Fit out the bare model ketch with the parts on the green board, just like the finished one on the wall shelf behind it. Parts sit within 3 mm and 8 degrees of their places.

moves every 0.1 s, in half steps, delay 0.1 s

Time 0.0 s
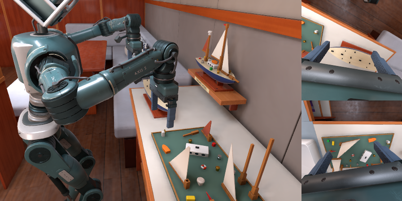C526 R510587405500600500460500592110e450554364 L478578515500600500461500592110e435539573

hold
R500494500 L500494500
R500480500e500482500 L500480500e500482500
R500464500e500464500 L500464500e500464500
R500454500e500454500 L500454500e500454500
R500450500e500454500 L500452500e499454498
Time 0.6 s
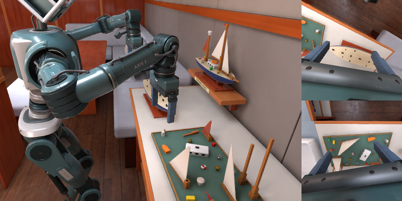C526 R510581405500600500460500592110e451550364 L478572515500600500461500592110e435535573

R500458500e500460500 L500458500e499460498
R500464500e500464500 L500464500e500464500
R500476500e499468498 L500476500e501470502
hold
L500500500
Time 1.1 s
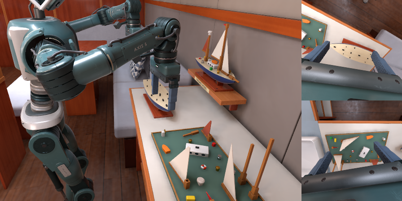C526 R509571405500600500460500592110e451539364 L478562515500600500461500592110e435524573

hold
hold
hold
R500500500500500500460 L485500511e487488517
R500500500500500500460 L469502526e472476535
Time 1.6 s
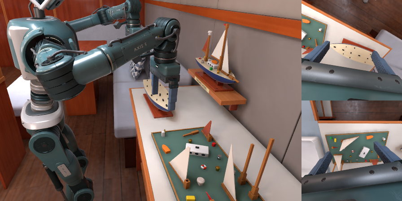C526 R510572405500600500460500592110e450538364 L478562515500600500461500592110e435524573

R498500501500500500461 L450502545
L433502557
L418502568
L411502575
L406502578
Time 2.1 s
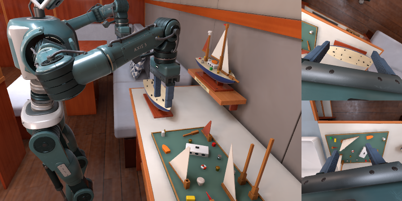C526 R510572405500600500460500592068e450538364 L461563530501600500461500592110e423522589

L406502578e402512573
L404502579e394514566
L406502577e388520557
L406502578e380528549
L406502578e371530538
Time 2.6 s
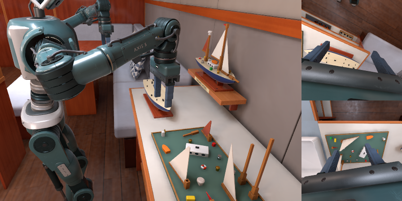C526 R509572405500600500460500592067e450538364 L435564551501600500461500592110e396527608

L406502578e361532526
L406502578e356536511
L406502578e353540495
L407502580500500500500
L407502580
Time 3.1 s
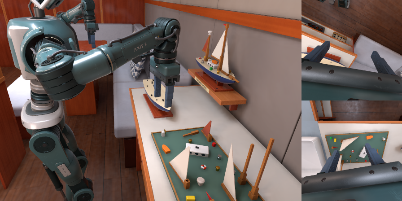C526 R509572405500600500460500592067e450538364 L410565573501600500461500592110e358536614

L407504580
Re501500502 L407504580e371524430
L412502576e383506424
L416502571e404498423
L428502562e426490432
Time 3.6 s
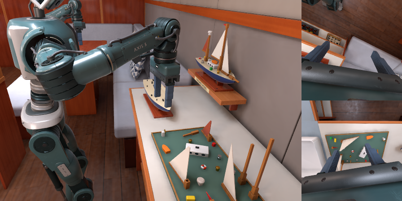C526 R509572405500600500460500592067e450538364 L385566593500600500460500592110e321545598

L447502548e449480443
L464500531e465478459
L482500517e482486479
L496500506500500500500
L501500502
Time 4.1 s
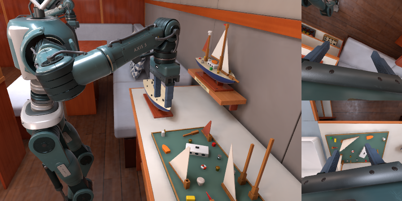C526 R509572405500600500460500592067e450539364 L374566602500600500461500592110e308541585

hold
hold
B505503496
B515509487
R503500503 B527516477
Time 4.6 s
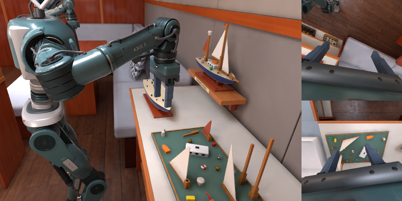C526 R509572405500600500462500592067e450538365 L378566604500600500462500593110e312541589

B537522469
B545527463
B551530458
B553531455
B553530455
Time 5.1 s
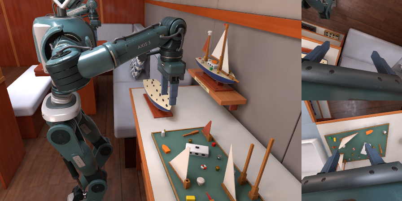C526 R515572410500600500474500596067e451538376 L409566624500600500474500597110e337541613

B551529458
B545526463
B536521469
B526515477
B516509486
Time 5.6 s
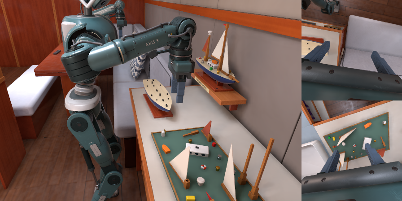C526 R522572413500600500488500599067e453538391 L450567641499600500489500599110e381541644

hold
hold
hold
hold
hold
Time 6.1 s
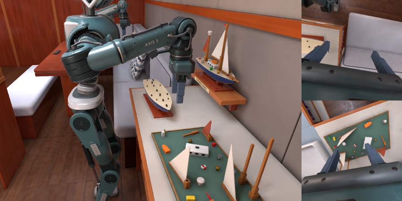C526 R522572413500600500489500599067e454538391 L451566641500600500490500599110e383541645

hold
hold
R508516506
R518534515
R529554522e520496504
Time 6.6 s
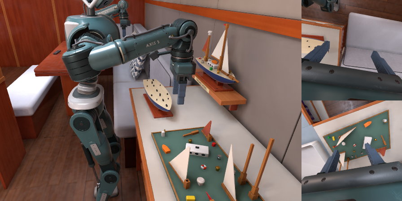C526 R524575415500600500489500599067e455537391 L452566641500600500490500599110e383541645

R535570528500502500500e530498507
R541588535500510500500e542498511
R547596539499518498500e548494516
R545602540499522498500e553494520
R543602540499526498500e558506522
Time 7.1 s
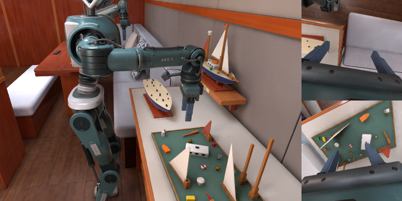C526 R536599424500600500501500600067e467536395 L452566641500600500490500599110e383541645

R541602539499528498500
R541604539501526497500
R543602540501518497500
R545600540500512500500
R543586534
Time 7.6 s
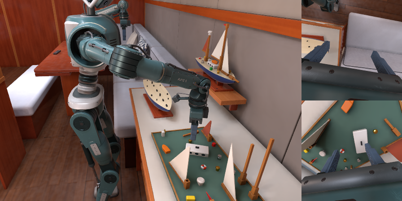C526 R546625434500600500519500598067e482540403 L452566641500600500490500599110e383540645

R538574529499502498500e553526545
R526554521e538518536
R517534513
R508516506
hold
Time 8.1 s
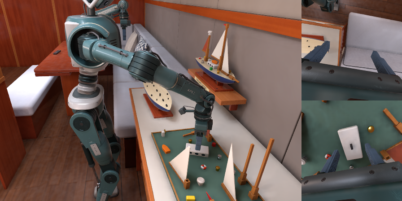C526 R553641441500600500521500598067e495546413 L452566641500600500490500599110e383541645

R500500500
hold
R500504500
R497522499
R497542499
R499544498
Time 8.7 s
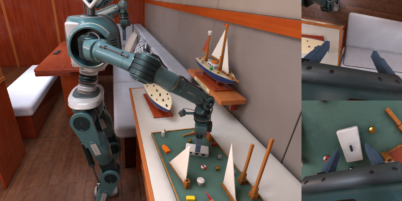C526 R553644440500600500521500598067e495548414 L452566641500600500490500599110e383541645

R500536500
R500520500
hold
hold
hold
R500498500500500500460
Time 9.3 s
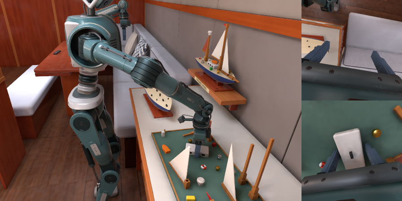C526 R553651440500600500521500598067e497552416 L452566641500600500490500599110e383541645

R500500500500500500460
R500500500500500500460
R500500500500500500460
R500500500500500500490
R500500500500500500490
R500490500500500500490
R500472500
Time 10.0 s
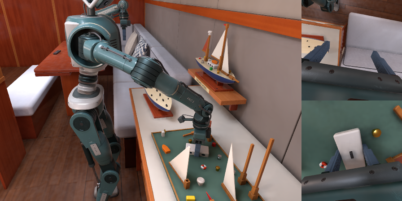C526 R553650440500600500521500598054e497552416 L452566641500600500490500599110e383541645

R498448511500494500500
R493428528500484500500e491462486
R487424555500474500500e498458494
R481432587501462502500e510464511
R475446608501454502500e521470525
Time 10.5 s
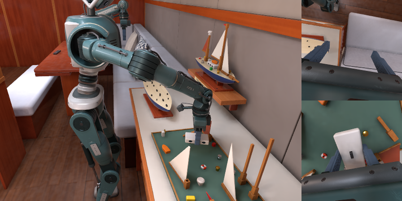C526 R551634449501600500507500600054e496542414 L452566641500600500490500599110e383540645

R472460615500448500500e529480535
R468470617500442500500e531482540
R465476620503438501500e536488551
R460482619501434502500e536490555
R455486617500432500500e536492562
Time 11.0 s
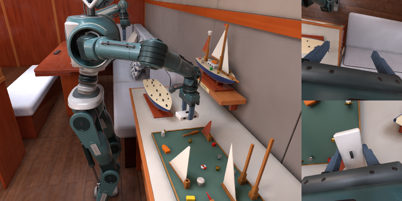C526 R544625478500600500460500591054e503538423 L452566641500600500490500599110e383541645

R453488615502432499500e536498570
R449492617503432501500e535498577
R447494617501432502500e532502582
R448494615500434500500e527500590
R449492617502436499500
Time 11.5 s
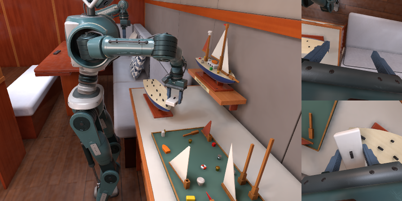C526 R531622510499600500412499548054e512537443 L452566641500600500490500599110e383540645

R448490615500440500500
R450488614501444502500
R448490615501448502500e502506605
R452498607502458499500e494504601
R459508592502470499500
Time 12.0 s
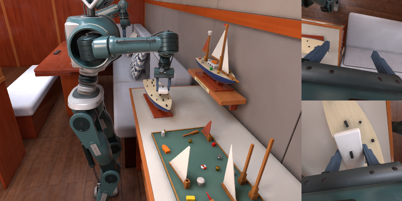C526 R515619545498600500401499490054e516539476 L452566641500600500490500599110e383541645

R470520567500480500500
R484528535500488500500
R496526512
R501512502
hold
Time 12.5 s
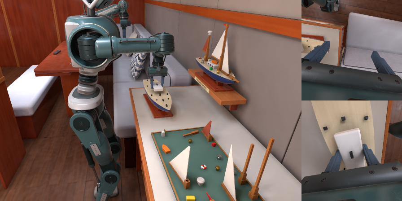C526 R510625557499600500403499476054e514544486 L452566641500600500490500599110e383541645

hold
hold
R500502500
R500506500
R500508500
R502508499
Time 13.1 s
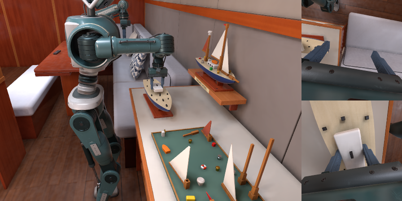C526 R510626557498600500403499476054e514545486 L452566641500600500490500599110e383541645

R502508499
R500508500
R500510500
R500510500
R500506500
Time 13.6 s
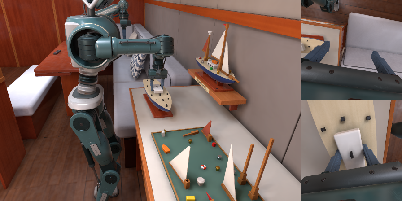C526 R510628557499600500403499476054e514546487 L452566641500600500490500599110e383541645

hold
hold
R500502500500500500514
hold
hold
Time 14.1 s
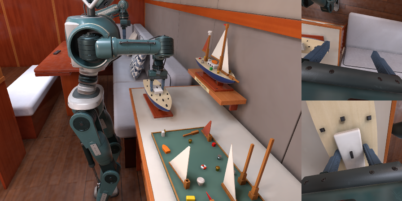C526 R510629557499600500403499476063e514547487 L452566641500600500490500599110e383541645

hold
R500488500
R500470500
R507458485500502500500
R522452459500504500500e510464454
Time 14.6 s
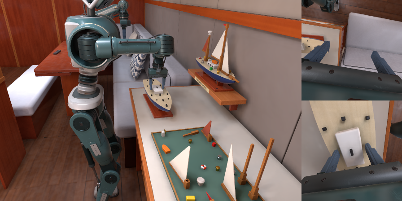C526 R510625557499600500403499476068e514545486 L452566641500600500490500599110e383541645

R539460430500510500500e512462428
R551480409500518500500e510474410
R556498398500524500500e505490403
R559504393500528500500e499494403
R557510394500532500500e492496410
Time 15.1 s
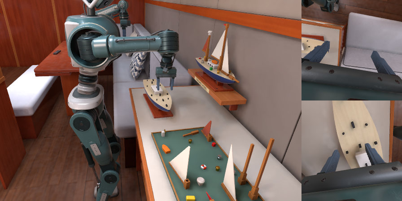C526 R522619534499600501400499491068e516538466 L452566641500600500490500599110e383541645

R556512390500536500500
R551516390498536501500
R549520388498538501500
R543524390500538500500e474506424
R538526388499536498500
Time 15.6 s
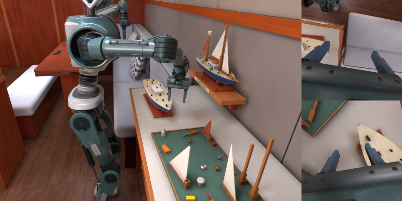C526 R537624501499600501404499529068e510539437 L452566641500600500490500599110e383541645

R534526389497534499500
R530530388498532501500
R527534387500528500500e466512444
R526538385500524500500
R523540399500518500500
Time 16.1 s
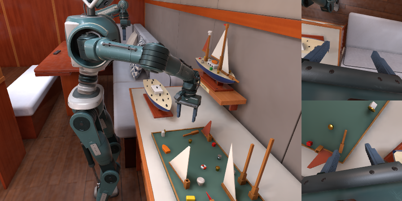C526 R545631473500600501415499553068e503542423 L452566641500600500490500599110e383541645

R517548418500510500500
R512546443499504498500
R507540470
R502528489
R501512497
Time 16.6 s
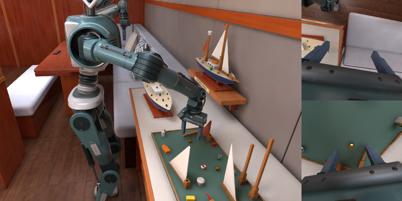C526 R548643457500600501419499559068e498548417 L452566641500600500490500599110e383541645

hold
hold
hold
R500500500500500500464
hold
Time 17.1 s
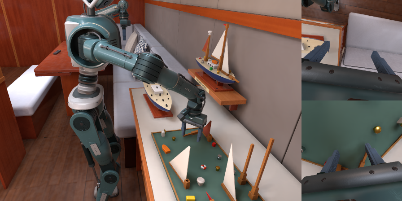C526 R548644457500600501419500559068e498549417 L452566641500600500490500599110e383541645

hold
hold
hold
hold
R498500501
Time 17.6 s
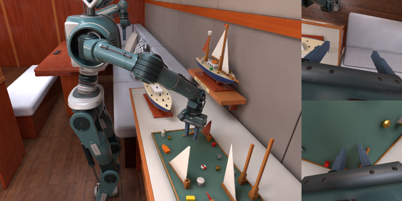C526 R548644457500600501419500559032e498549417 L452566641500600500490500599110e383541645

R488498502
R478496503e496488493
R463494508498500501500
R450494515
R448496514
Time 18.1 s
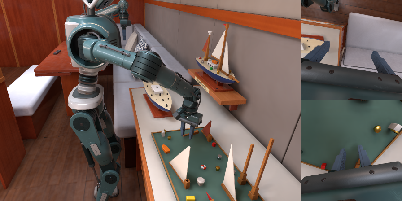C526 R542643458500600500419500559032e497547415 L452566641500600500490500599110e383541645

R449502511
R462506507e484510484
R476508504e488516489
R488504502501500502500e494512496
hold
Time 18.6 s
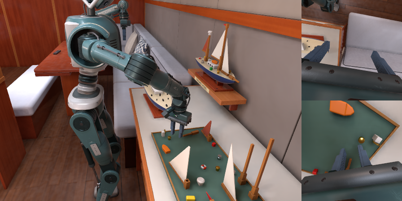C526 R532643460500600500419500559032e492548411 L452566641500600500490500599110e383541645

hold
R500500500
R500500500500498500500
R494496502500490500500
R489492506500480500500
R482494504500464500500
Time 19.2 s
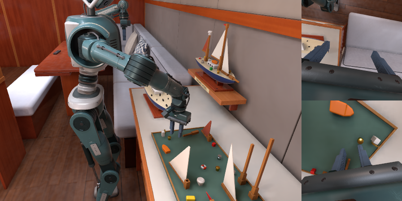C526 R530643461500600500415499553032e492548410 L452566641500600500490500599110e383541645

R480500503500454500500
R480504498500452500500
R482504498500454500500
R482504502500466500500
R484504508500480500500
